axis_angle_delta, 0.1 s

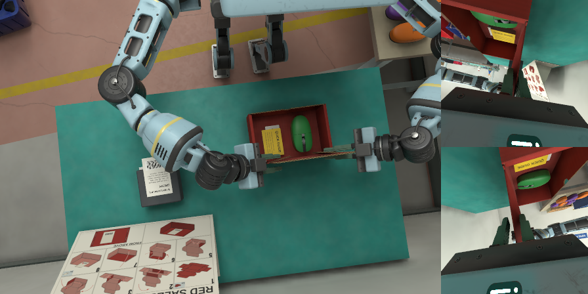R 607 -48 966, 1 82 -58, -100 1 0, 22. L 601 100 963, -3 -82 -58, 100 -4 0, 8. Base. Camera 603 -208 1869, -6 2 -100, 13 99 1

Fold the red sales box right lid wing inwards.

right position: 0.0 -0.1 -0.1; rotation: 0.13 -0.68 -0.72 0.3; gripper: 1.2
left position: -0.1 -0.2 -0.1; rotation: 0.54 0.03 -0.84 0.1; gripper: 0.5
